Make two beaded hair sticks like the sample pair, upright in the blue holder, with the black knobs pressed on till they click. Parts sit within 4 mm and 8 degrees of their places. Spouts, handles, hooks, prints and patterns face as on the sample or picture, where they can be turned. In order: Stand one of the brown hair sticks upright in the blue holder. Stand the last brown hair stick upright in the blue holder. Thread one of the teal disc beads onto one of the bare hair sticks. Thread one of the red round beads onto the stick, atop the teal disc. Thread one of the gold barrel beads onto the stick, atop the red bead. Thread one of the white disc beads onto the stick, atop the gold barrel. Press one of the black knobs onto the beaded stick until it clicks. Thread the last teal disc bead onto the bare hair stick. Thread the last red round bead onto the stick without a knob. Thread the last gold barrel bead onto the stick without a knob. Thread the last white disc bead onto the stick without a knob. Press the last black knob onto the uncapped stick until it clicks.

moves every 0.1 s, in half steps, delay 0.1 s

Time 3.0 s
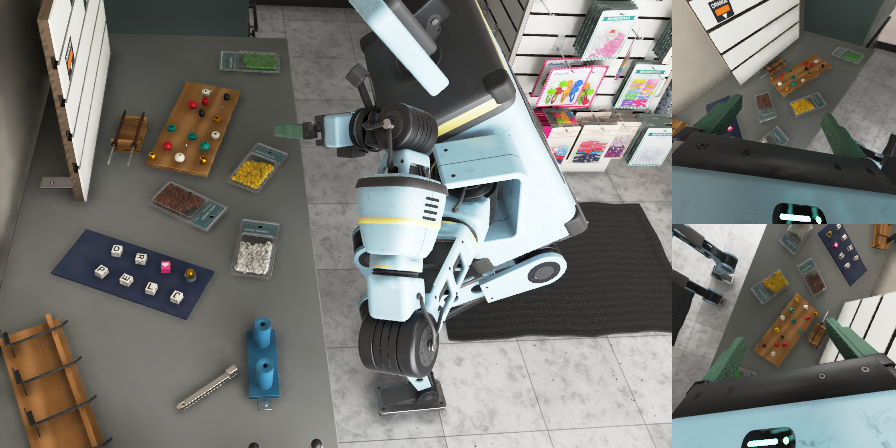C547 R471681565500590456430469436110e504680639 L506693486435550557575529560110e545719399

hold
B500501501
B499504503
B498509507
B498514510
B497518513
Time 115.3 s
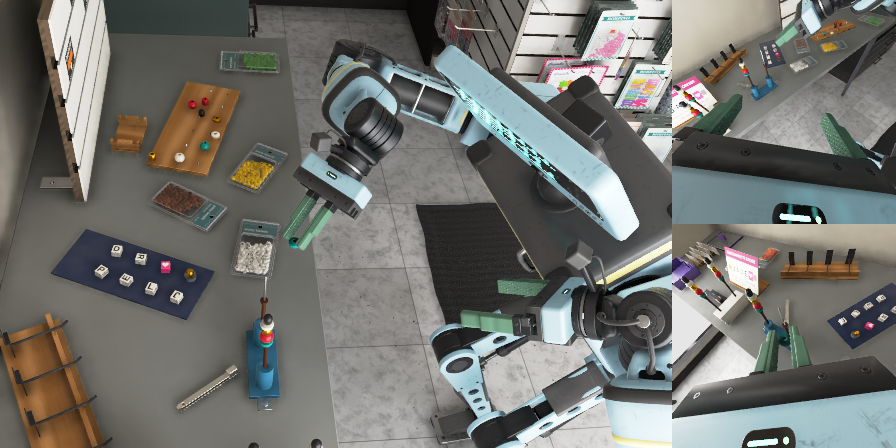C547 R503708435448557437423500564017e528701542 L569693400425550543562529573110e624719323

R482504474
R477504467
R480504473
R487502482
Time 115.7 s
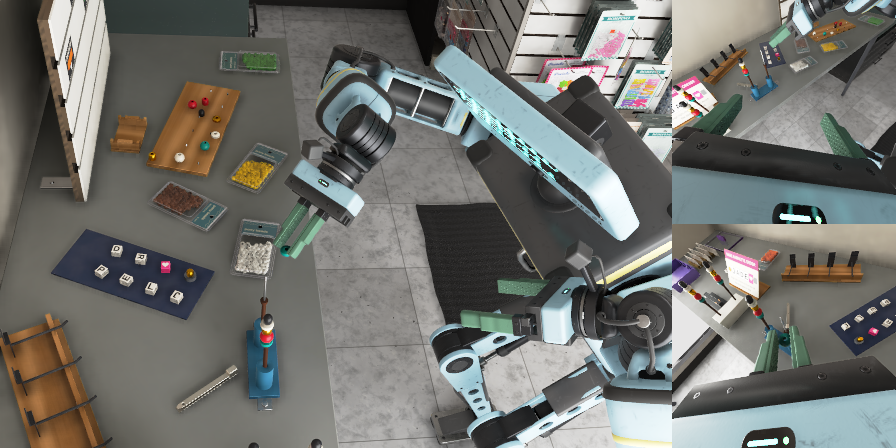C547 R500709430448558437423500564017e527701537 L569693400425550543562529573110e624719323

R493500491
hold
hold
hold
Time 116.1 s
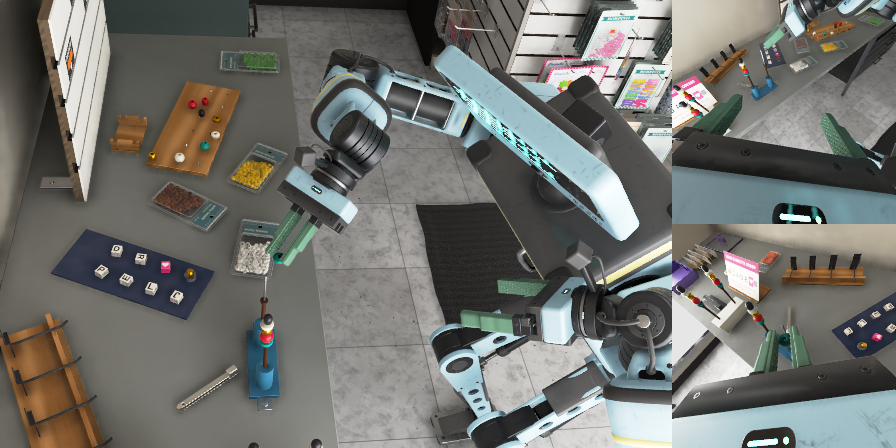C547 R498709427448557437423500564017e527702535 L569693400425550543562529573110e624719323

R495502493
R489502483
R485504478
R484502476
R487502482
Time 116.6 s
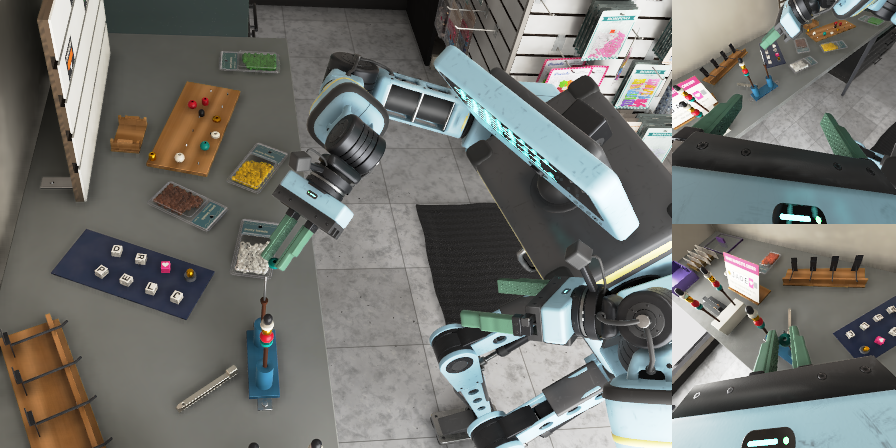C547 R495710424448558437423500564017e527702532 L569693400425550543562529573110e624719323

R492502487
R495504493
R497508494
R497510496
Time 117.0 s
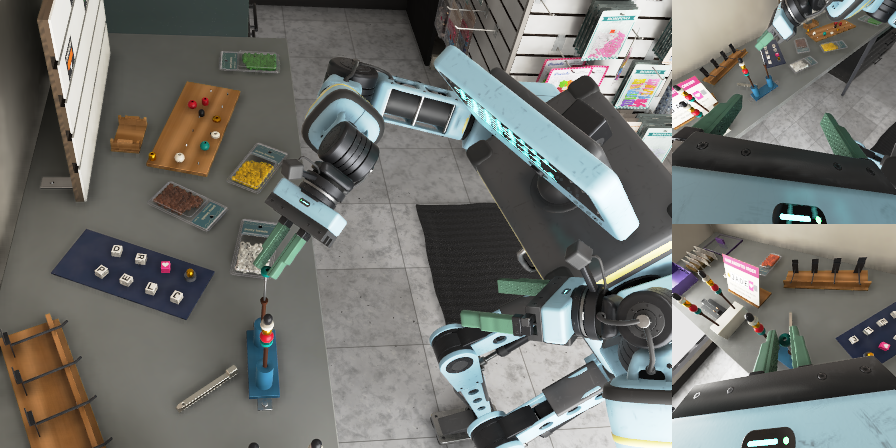C547 R493710421448558437423500564017e526702529 L569693400425550543562529573110e624719323

R497510496
R500512498
R502514498
R500508500
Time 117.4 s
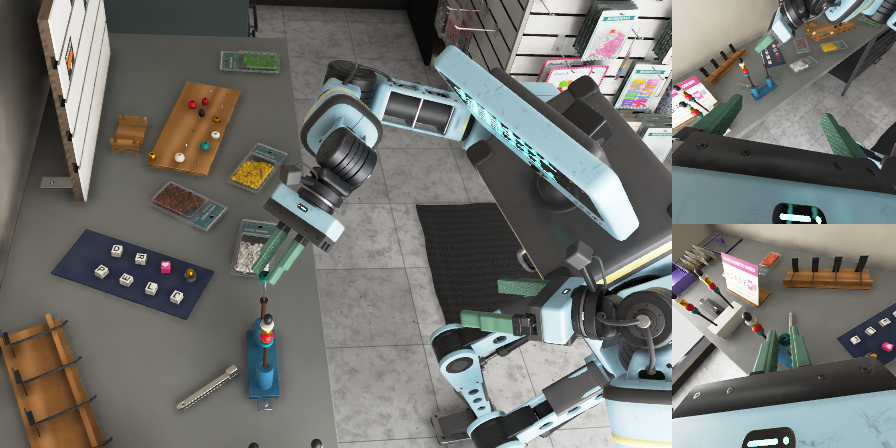C547 R493713420448557437423500564017e526704528 L569693400425550543562529573110e624719323

hold
hold
R500500500
R500502500
R500512500
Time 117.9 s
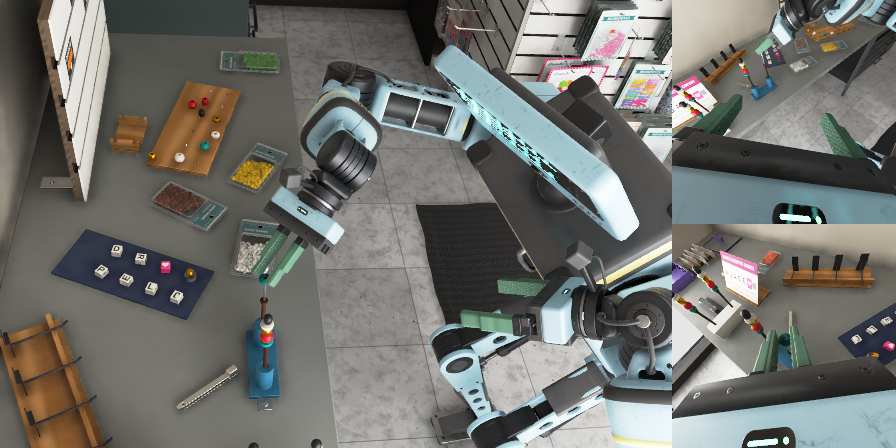C547 R493714420448557437423500564017e526704528 L569693400425550543562529573110e624719323

R500522500
R500536500e499510504
R500546502
R500544502
